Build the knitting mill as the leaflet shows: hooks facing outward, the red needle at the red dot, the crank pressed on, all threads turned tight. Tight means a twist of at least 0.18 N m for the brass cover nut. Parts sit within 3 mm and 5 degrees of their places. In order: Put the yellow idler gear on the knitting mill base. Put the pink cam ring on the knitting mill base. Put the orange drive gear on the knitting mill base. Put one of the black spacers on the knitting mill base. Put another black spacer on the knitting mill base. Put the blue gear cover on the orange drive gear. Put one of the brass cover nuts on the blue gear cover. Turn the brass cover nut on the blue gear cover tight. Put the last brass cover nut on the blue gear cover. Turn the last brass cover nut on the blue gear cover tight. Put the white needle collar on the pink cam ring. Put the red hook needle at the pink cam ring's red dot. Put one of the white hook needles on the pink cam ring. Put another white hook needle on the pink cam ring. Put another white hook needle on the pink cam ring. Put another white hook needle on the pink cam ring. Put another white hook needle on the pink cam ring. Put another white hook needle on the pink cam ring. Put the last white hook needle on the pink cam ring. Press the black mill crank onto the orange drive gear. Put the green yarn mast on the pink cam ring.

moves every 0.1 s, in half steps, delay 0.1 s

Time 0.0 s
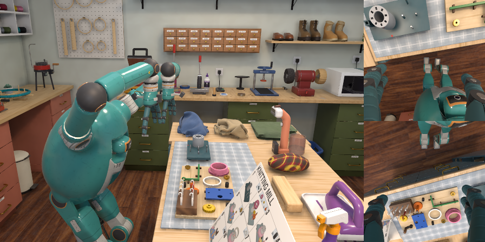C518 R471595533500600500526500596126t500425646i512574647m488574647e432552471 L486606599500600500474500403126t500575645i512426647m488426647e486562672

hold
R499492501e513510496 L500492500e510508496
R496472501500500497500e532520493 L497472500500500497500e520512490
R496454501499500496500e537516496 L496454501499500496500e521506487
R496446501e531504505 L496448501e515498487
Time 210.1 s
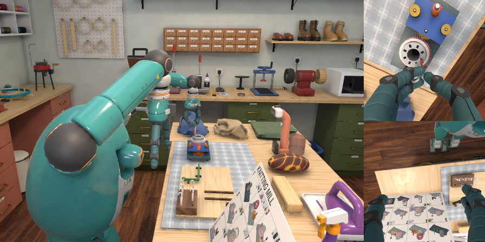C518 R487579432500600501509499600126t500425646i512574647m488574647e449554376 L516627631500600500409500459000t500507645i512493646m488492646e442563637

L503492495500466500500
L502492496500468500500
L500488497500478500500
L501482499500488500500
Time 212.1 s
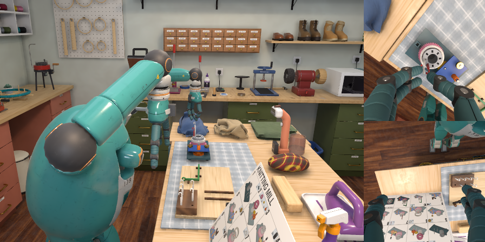C518 R487579432500600501509499600126t500425646i512574647m488574647e449554376 L520617633500600500565500424007t500513646i512489647m488489647e445564637

hold
hold
L500506500499502499500
L497514500497504497500
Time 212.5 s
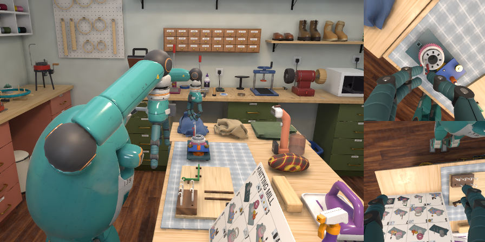C518 R487579432500600501509499600126t500425646i512574647m488574647e449554376 L520618633501600500566500425007t500513646i512489647m488489647e445564637

L497520500
L500524500499502499500
L500522500
L500516500
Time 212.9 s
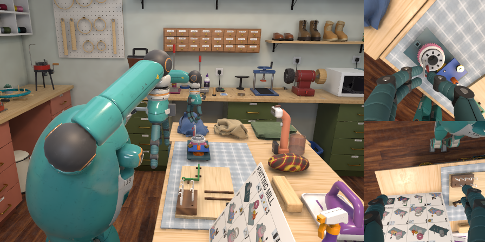C518 R487579432500600501509499600126t500425646i512574647m488574647e449554376 L520622633502600499564498424007t500513646i512489647m488489647e444564637

L500508500
L500504500
hold
Lt500495500i500504500m500504500
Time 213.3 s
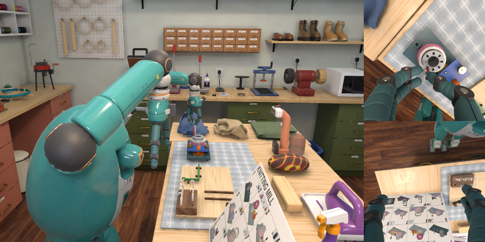C518 R487579432500600501509499600126t500425646i512574647m488574647e449554376 L520624633502600499564498424007t500513646i512489647m488489647e444564637

Lt500494500i500505500m500505500
Li500505500m500505500
Li500502500
Lt500498499i500501499m500501499
Lt500498498
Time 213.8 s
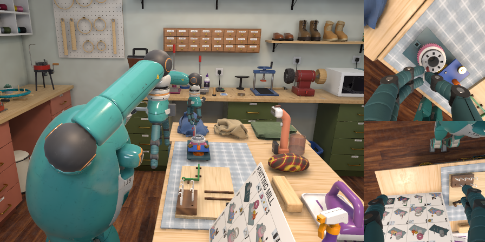C518 R487579432500600501509499600126t500425646i512574647m488574647e449554376 L520624633502600499564498424000t500509646i512492647m488492647e444564637

hold
hold
hold
L500492500
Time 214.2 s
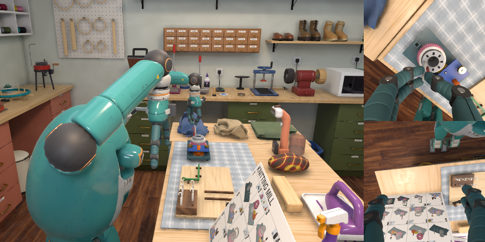C518 R487579432500600501509499600126t500425646i512574647m488574647e449554376 L520624633502600499564498424000t500508645i512492647m488492646e444564637

L500488500500504500500
L500490500501528501500
L500494500501554501500
L503498500503570503500
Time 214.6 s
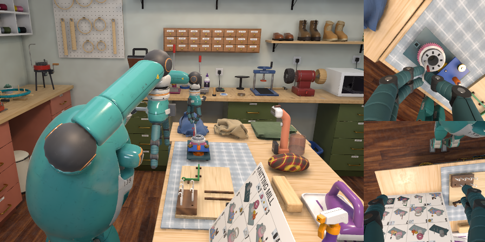C518 R487579432500600501509499600126t500425646i512574647m488574647e449554376 L520622633501600499552498415000t500508645i512492647m488492646e444564637

L501500501504576502500
L501500499506578500500
L499498499506578500500
L500500500506580500500
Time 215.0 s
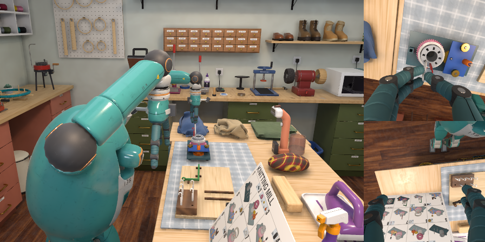C518 R487579432500600501509499600126t500425646i512574647m488574647e449554376 L520622633500600502498502400000t500508645i512492647m488492646e446564637

L500500500504578499500
L500500500504578499500
L500500500506576497500
L500500500504566496500
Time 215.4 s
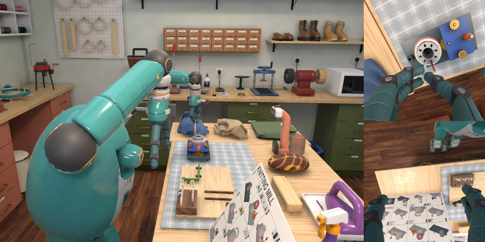C518 R487579432500600501509499600126t500425646i512574647m488574647e449554376 L520622633502600505442505419000t500508645i512492647m488492646e444564637

L500500500503552497500
L500500500501528499500
L500500500500508500500
hold
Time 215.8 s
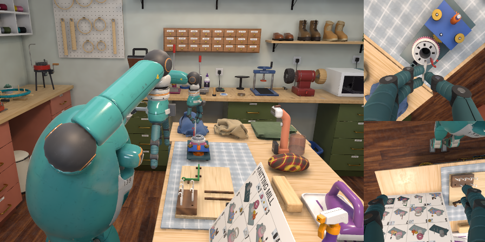C518 R487579432500600501509499600126t500425646i512574647m488574647e449554376 L520622633505600506420508441000t500508645i512492647m488492646e443563637

hold
L500506500501500499500
L503512500503502497500
L501514501504500499500
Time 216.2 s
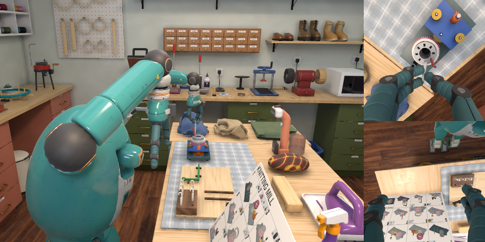C518 R487579432500600501509499600126t500425646i512574647m488574647e449554376 L520623633506600507419509442000t500508645i512492647m488492646e442563637

L500516500
L500524500500500500500
L500528500
L500524500
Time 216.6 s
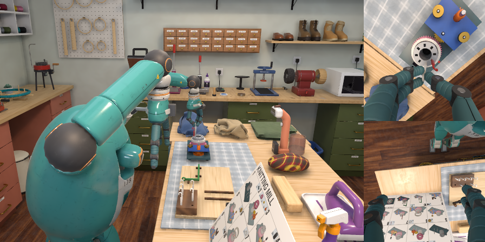C518 R487579432500600501509499600126t500425646i512574647m488574647e449554376 L520628633506600508420509441000t500508645i512492647m488492646e443563637

L500516500
L500508500
hold
hold
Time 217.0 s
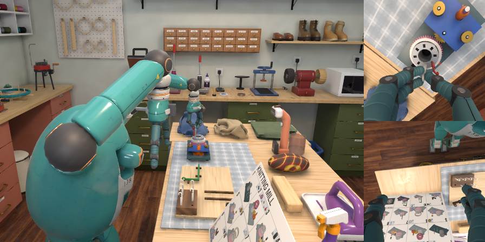C518 R487579432500600501509499600126t500425646i512574647m488574647e449554376 L520630633506600508419509441000t500508645i512492647m488492646e443563637

Lt500499500
Lt500499500
L500498500t500501500i500499500m500499500
L500488500t500501500i500498500m500498500
L499474496
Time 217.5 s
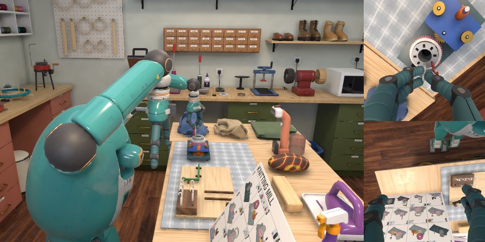C518 R487579432500600501509499600126t500425646i512574647m488574647e449554376 L520629633506600508419509441001t500509645i512491647m488491646e443563637

L497460476500496500500
L497458452500492500500t500503500i500498500m500498500
L496476423499488501500
L494496401499484501500
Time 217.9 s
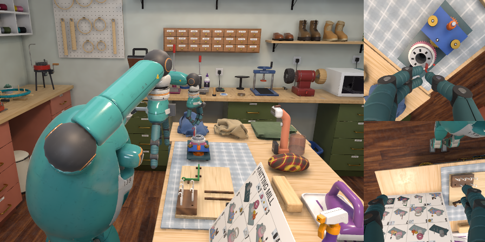C518 R487579432500600501509499600126t500425646i512574647m488574647e449554376 L520622623506600508423509437005t500511645i512489647m488489646e444563637

L492504392499482501500
L492506392499480501500
L493508393497480503500e560526492
L495508392497482503500
